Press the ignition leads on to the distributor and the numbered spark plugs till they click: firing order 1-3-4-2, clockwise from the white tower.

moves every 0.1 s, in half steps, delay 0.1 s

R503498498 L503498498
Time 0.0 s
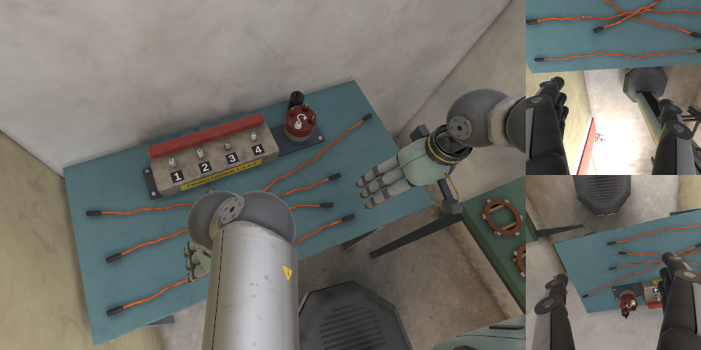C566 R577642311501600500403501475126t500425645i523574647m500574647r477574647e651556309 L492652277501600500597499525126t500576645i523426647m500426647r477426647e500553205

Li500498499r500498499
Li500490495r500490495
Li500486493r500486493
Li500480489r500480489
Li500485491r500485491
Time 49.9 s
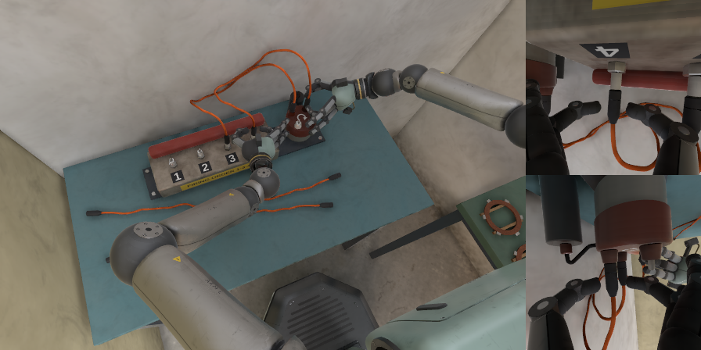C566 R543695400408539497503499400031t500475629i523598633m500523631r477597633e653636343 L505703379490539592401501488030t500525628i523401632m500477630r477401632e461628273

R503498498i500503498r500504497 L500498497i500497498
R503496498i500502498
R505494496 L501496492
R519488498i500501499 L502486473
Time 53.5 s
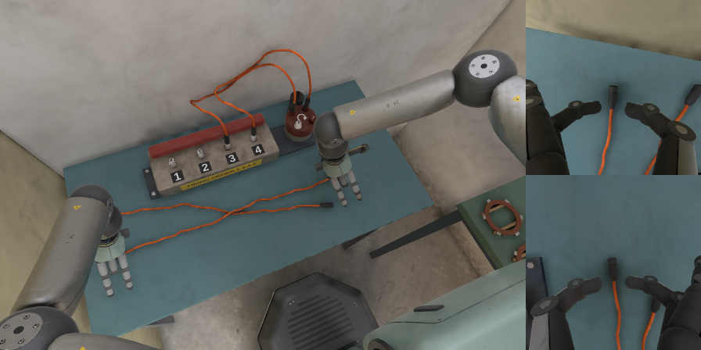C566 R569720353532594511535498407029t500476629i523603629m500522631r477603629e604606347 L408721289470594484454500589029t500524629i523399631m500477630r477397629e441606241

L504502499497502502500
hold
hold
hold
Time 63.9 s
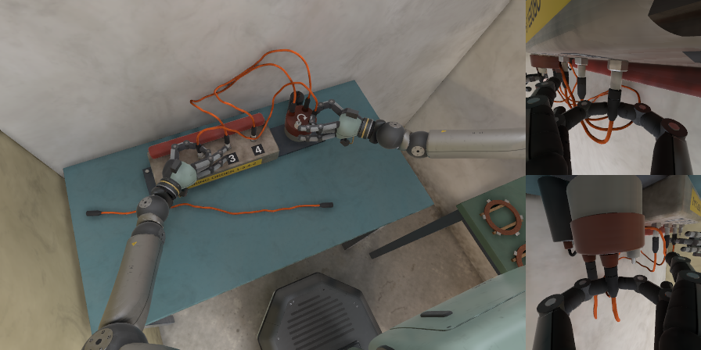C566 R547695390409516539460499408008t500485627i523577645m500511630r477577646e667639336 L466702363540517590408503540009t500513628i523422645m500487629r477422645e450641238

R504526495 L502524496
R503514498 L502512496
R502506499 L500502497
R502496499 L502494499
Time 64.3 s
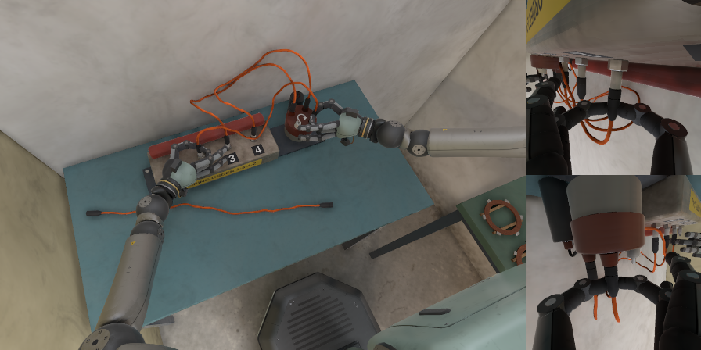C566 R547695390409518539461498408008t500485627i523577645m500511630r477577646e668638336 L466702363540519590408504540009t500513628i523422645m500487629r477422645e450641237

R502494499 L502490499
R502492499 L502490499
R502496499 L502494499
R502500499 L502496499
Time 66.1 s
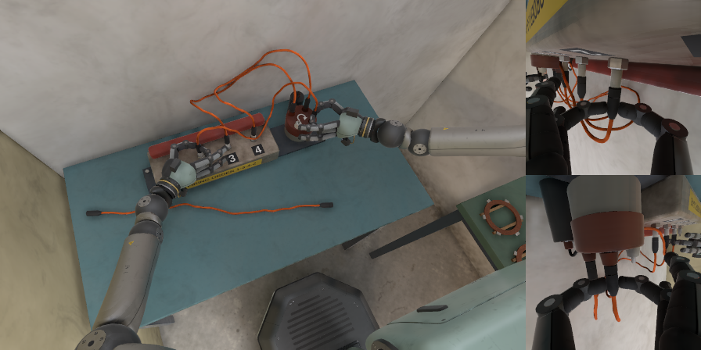C566 R547695390410518539460498408013t500483628i523575646m500513631r477575646e669637336 L466701363540519590408504540012t500515629i523422645m500485630r477422645e449640236

Rt500498500i500504499m500502500r500503499 Lt500502499m500499499
Rt500493501i500508497m500507500r500509496 Lt500507500i500494497m500495499r500494497
Rt500489501i500517491m500511499r500514493 Lt500511501i500487493m500491500r500487493
Rt500493501i500517491m500509499r500517491 Lt500508501i500486492r500486492
Rt500497501i500516490m500504500r500514492 Lt500504501i500484490m500497501r500487492
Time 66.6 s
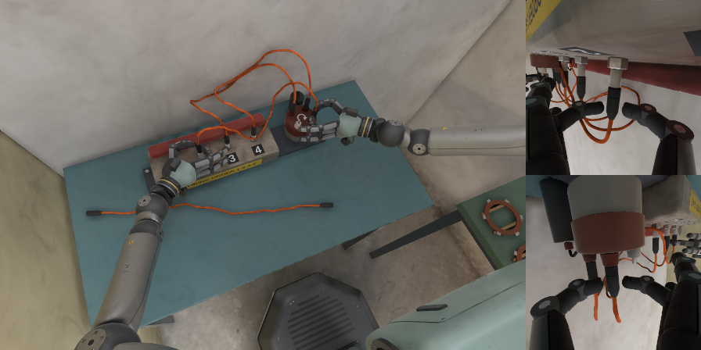C566 R547695390410518539460498408027t500476628i523587641m500521630r477585641e669637336 L466701363540519590408504540025t500522629i523414641m500479630r477414641e449640236

Rt500501500i500511492r500512491 Lt500501500i500487491r500489492
R503498498t500502500i500507494r500508493 Lr500491494
Rm500499500r500504497 Li500495496r500493495
Ri500504496r500505495 L500498497r500495496
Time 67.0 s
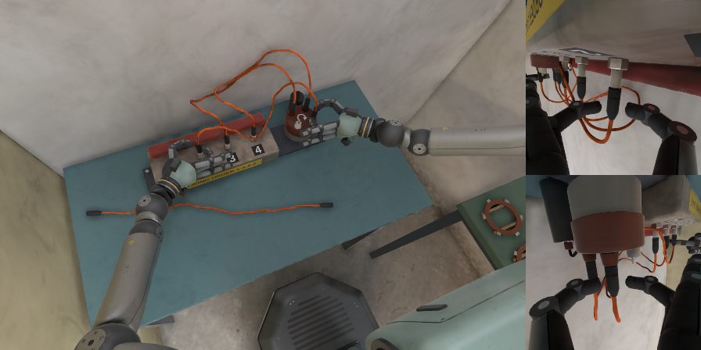C566 R547695390410518539460498408030t500476628i523599632m500523631r477597634e669637336 L466701363540519590408504540029t500524629i523400631m500478630r477401632e449640236

R503498498r500504496
R505498496r500503497 L501496494
R520492490 L493492478r500498498
R541486481499498498500 L482484456500500503500
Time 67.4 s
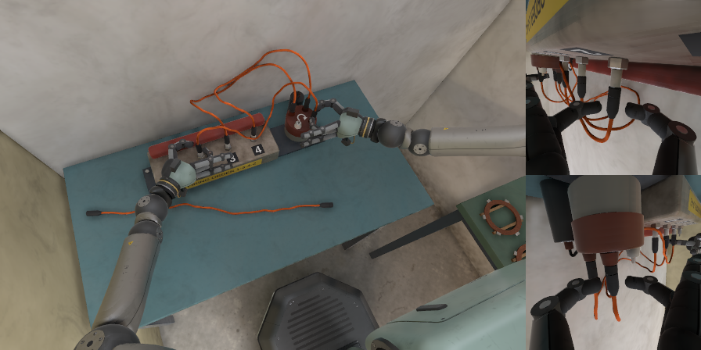C566 R548695389409518538461498408029t500476629i523600632m500522631r477601630e669637336 L466701362540519590408504540029t500524629i523398630m500478630r477399631e449639235

R557482469498498491500 L471478439494504509500
R561478458498496481500 L463478435488510517500
R546482458496494475500 L462482451484514522500
R526488465495492471500 L468488472482516526500
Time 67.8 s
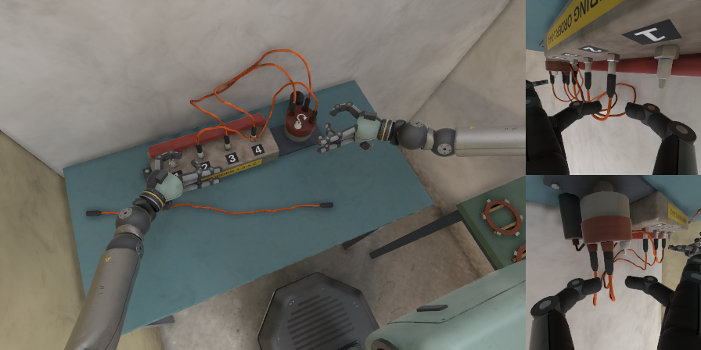C566 R559691382411527536462500407029t500476629i523600632m500522631r477602629e681630333 L458697350542529586410498544029t500524629i523398630m500478630r477399631e444631226

R516494468493492468500 L471494482481516527500
R513492467493492468500 L472494483481516527500
R514492466494492469500 L474492479481516527500
R514492466496494468500 L474490479481514527500
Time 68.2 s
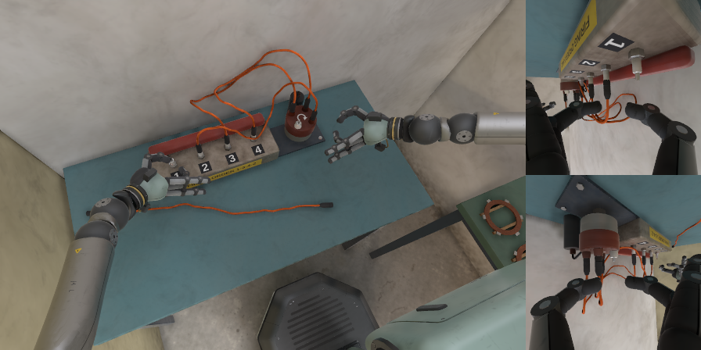C566 R563690375418549530468504405029t500476629i523600632m500522631r477602629e686620333 L451697346544548576418487556029t500524629i523398630m500478630r477399631e441621225

R513490465494494466500 L474490479481514527500
R513492465494492466500e481460522 L474492479481516527500
R512494466493492468500 L474494482479516529500
R513494467493494468500 L474494482479516529500
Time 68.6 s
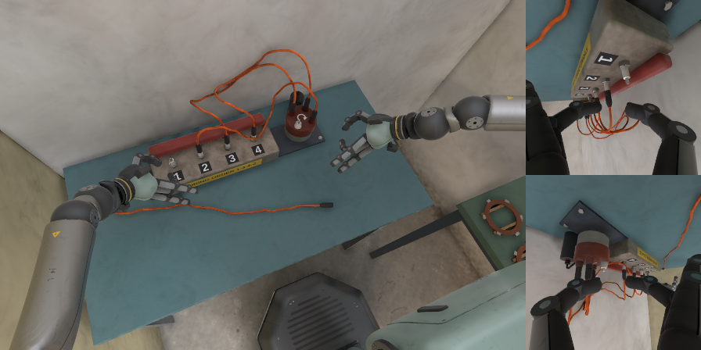C566 R566689367431569524474508404029t500476629i523600632m500522631r477602629e685612335 L445696341540567563429480567029t500524629i523398630m500478630r477399631e439613228

R512494466494492466500 L474494482481514527500
R513496465494492466500 L475494481481514527500
R513504465493494468500 L471502482481516527500
R512512466493494468500 L465508484481516527500
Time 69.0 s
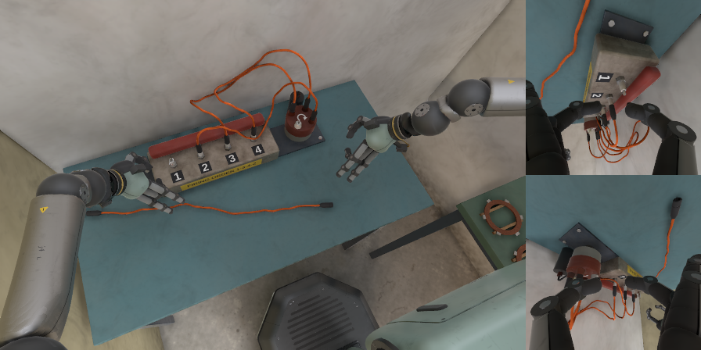C566 R569689360449584517481509402029t500476629i523600632m500522631r477602629e678606340 L439695337530582548442476578029t500524629i523398630m500478630r477399631e439607233

R512522466494492466500 L462516486481514527500
R512530466494492466500 L460522488481514527500
R512534466496494468500 L459526489479516529500e516488561
R512534466496494468500e418494525 L459526489480516530500e516486561
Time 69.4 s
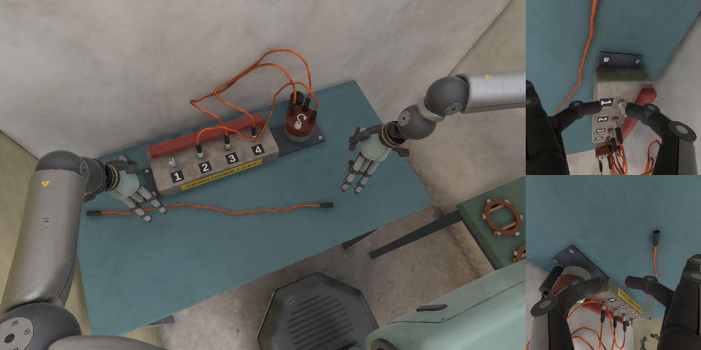C566 R572695353470595511489508401029t500476629i523600632m500522631r477602629e665603347 L429700334517593532456478587029t500524629i523398630m500478630r477399631e441604242

R514534466493494468500 L457524487482514529500
R513534465493492468500 L459526486481514527500
R513536465496492468500 L459528486481514527500
R512536466496494468500e405502507 L460526488482514529500
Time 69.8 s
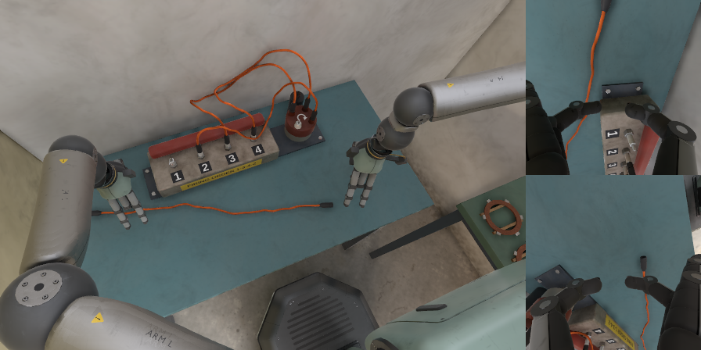C566 R575703345494600506496506400029t500476629i523600632m500522631r477602629e648602352 L419707331500598517472483594029t500524629i523398630m500478630r477399631e444602253

R512536466494494466500e400492504 L460528488482516529500
R512538466494492466500e394494496 L461528489482516529500
R509544473496492468500e393504489 L469536489479514529500
R505548481495494471500e398514482 L478540494481514527500
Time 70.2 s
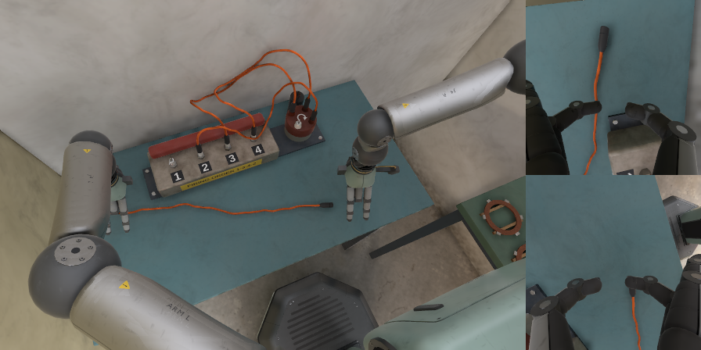C566 R578711339518598502502502400029t500476629i523600632m500522631r477602629e627602352 L409713329480598505486492599029t500524629i523398630m500478630r477399631e449605262

R506552485495496474500e410524478 L489546496484512525500e537548545
R505542494497496480500e427518478 L498540497489510519500e527550529
R502522496e455508484 L503524498493506510500e522532519
R500506497 L503504498
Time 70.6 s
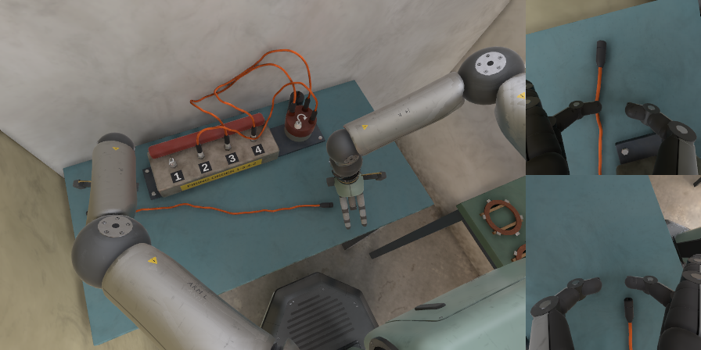C566 R579721337535594500506498400029t500476629i523600632m500522631r477602629e608606348 L406723328465594497495501600029t500524629i523398630m500478630r477399631e455613271

R502500499500500500500
hold
hold
hold
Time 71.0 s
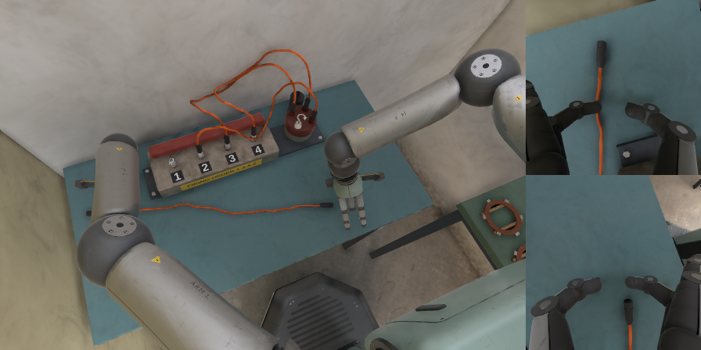C566 R579722336536593500506498400029t500476629i523600632m500522631r477602629e605606347 L406723328464593497495502600029t500524629i523398630m500478630r477399631e456614272

B500507500
B500520500
B500533500
R494496495 B499540500
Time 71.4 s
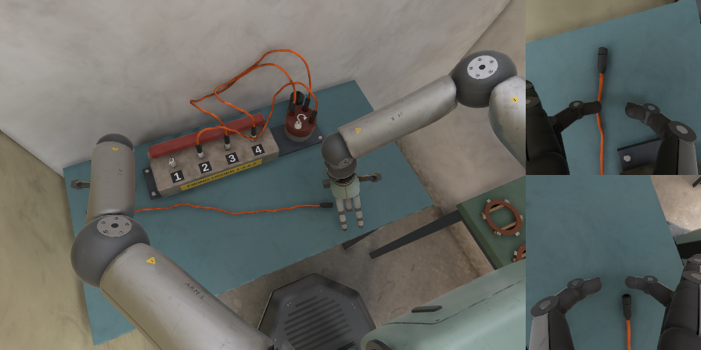C566 R575722335535594500506498400029t500476629i523600632m500522631r477602629e602606346 L403722327464593496496502600029t500524629i523398630m500478630r477399631e452614271

B499537500
B500525500
hold
hold
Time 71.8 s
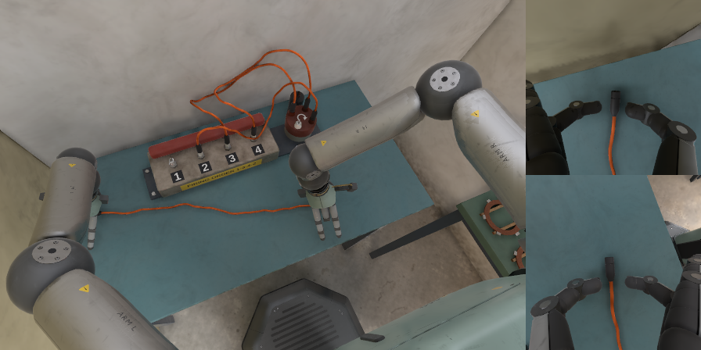C566 R559721328537593501506498400029t500476629i523600632m500522631r477602629e588606340 L387725319465594497495502600029t500524629i523398630m500478630r477399631e438614265

hold
hold
hold
hold
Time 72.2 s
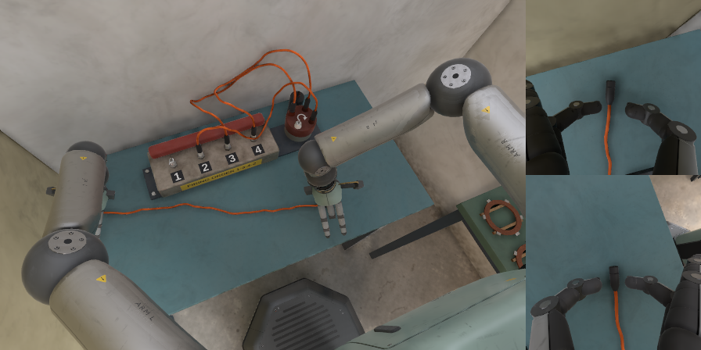C566 R563722330535594500505498400029t500476629i523600632m500522631r477602629e589606341 L391723322464593497496502600029t500524629i523398630m500478630r477399631e439614265

hold
hold
hold
hold
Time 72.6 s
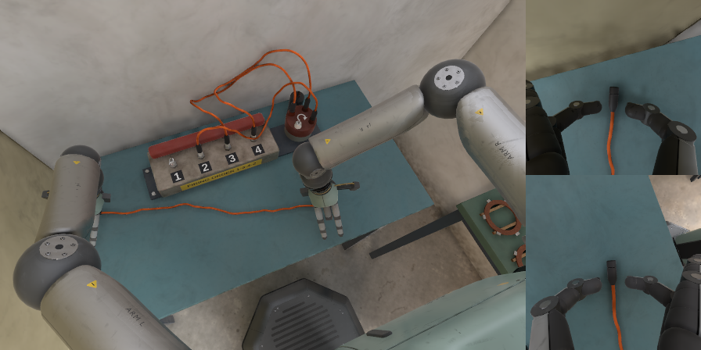C566 R561721329536593500506498400029t500476629i523600632m500522631r477602629e588606340 L389723321465593497495502600029t500524629i523398630m500478630r477399631e439614265

R502512499 L503510498
R500524500 L502524496
R500530500 L503528498
R503530500 L504526499
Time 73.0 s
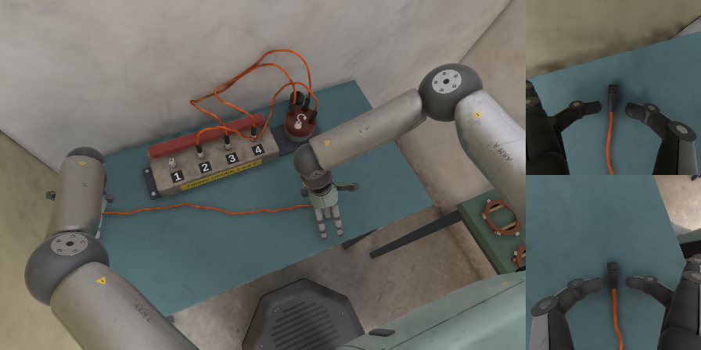C566 R561725330536593500506498400029t500476629i523600632m500522631r477602629e588608340 L390727321465593497495502600029t500524629i523398630m500478630r477399631e440616266

R504530499 L506524501
R504528499 L505524496
R503522498 L503518498
R502514499 L503510498r500498498
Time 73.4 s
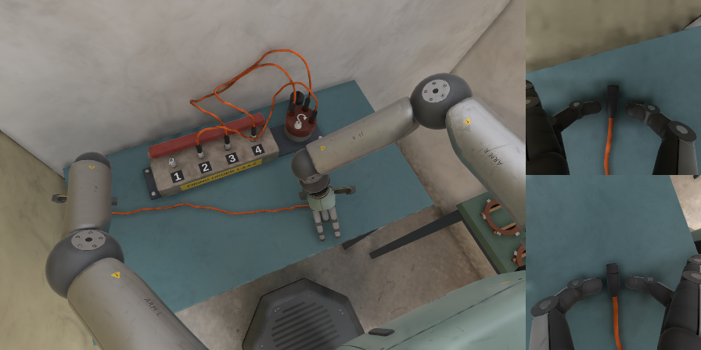C566 R562731330536593500506498400029t500476629i523600632m500522631r477603628e587613339 L390733321464593496495502600029t500524629i523398630m500478630r477398630e443621268

L502506496r500501501
R502508496r500498502
Rt500499501
Rt500499502r500497503 L503504498r500501501
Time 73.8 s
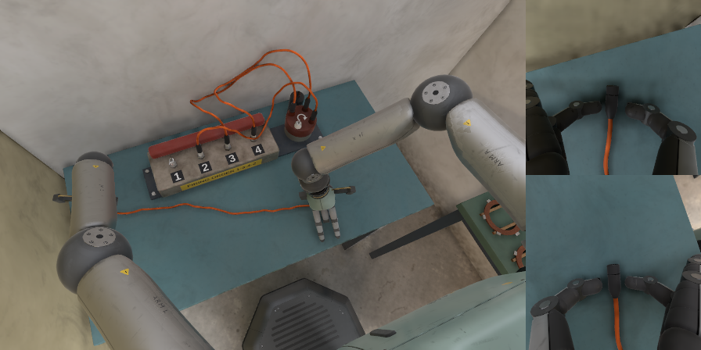C566 R562732330536593499506497400028t500477628i523600632m500522630r477605627e587613339 L390733321465593496496503600029t500524629i523398630m500478630r477397629e445623270

Rm500500501 L503504498
Rr500496504 L502508496
Rr500495505 L502512496r500502501
Rt500499503 L504512495t500500501r500502501
Rr500497503 L504512495
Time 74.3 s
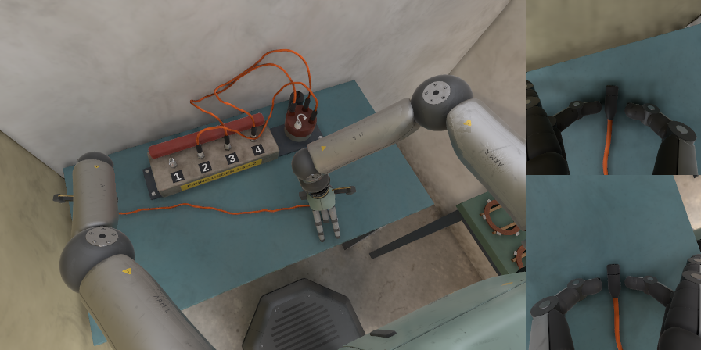C566 R562732330535594499506497400028t500477628i523600632m500522630r477605627e587613339 L390734321465593496496503600028t500524628i523398630m500478630r477396627e446624270

Lr500504503
Lt500500502r500504503
Rt500500502i500503497m500498501r500496503 Lt500499501m500501500r500502501
Rt500504501m500495500r500498502 Lt500496501m500505500r500501501
hold
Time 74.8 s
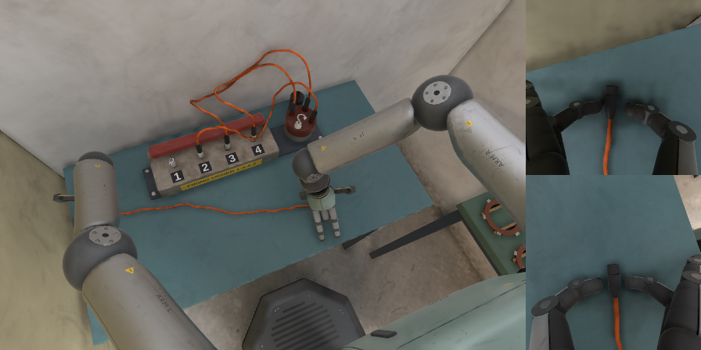C566 R562732330535594500506497400027t500477628i523599632m500522631r477605627e587613339 L390734321465593495495503600028t500524628i523398630m500478630r477397628e446624270

Rm500495500 Lm500505500
Rm500495500 Lt500497501m500505500
Rt500502501 Lm500505500
Rt500503501m500495501 Lt500497501m500505500
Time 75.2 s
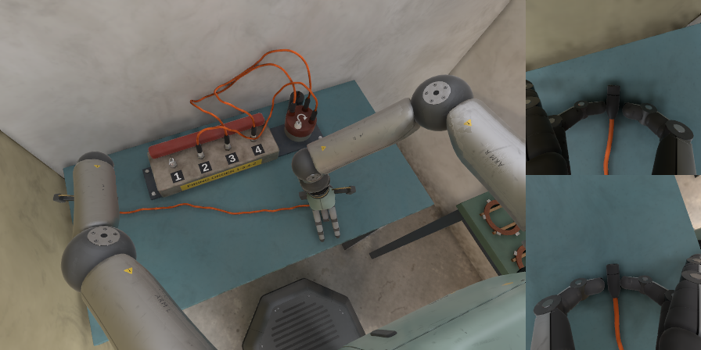C566 R562732330535594500506498400018t500480628i523599633m500516630r477605627e587613339 L390734322465593496496503600019t500520628i523398630m500484630r477396627e446624270

Rt500503501m500495501 Lt500497501m500505500
Rt500503501m500495500 Lt500497501m500505500
Rt500499501m500499500 Lt500501501m500501500
Rt500504498i500502498m500492495r500496503 Lt500496498i500501501m500508495r500503503
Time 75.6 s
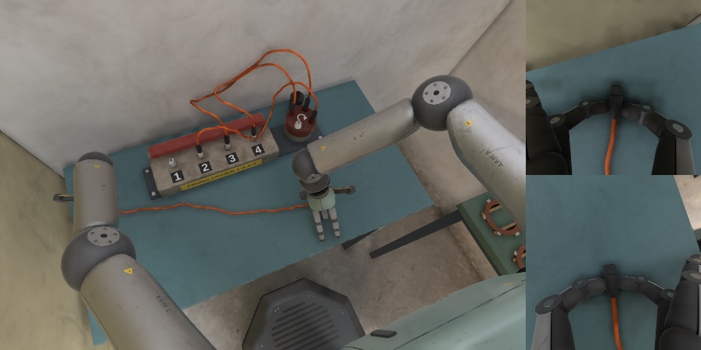C566 R562732330535594500506497400013t500482628i523599633m500512631r477605627e587613339 L390734321465593496496503600013t500518628i523398630m500488631r477396628e446624270

Rt500509495i500499501m500484489r500493506 Lt500491495i500504503m500516489r500506505
Rt500513493i500496503m500479485 Lt500487493i500507506m500521485r500509508
Ri500495504m500481487r500494505 L504510495504498502500i500507505m500519487r500508507
Rt500514494i500494504m500480488 L504510495t500486494i500506505m500520488r500506505
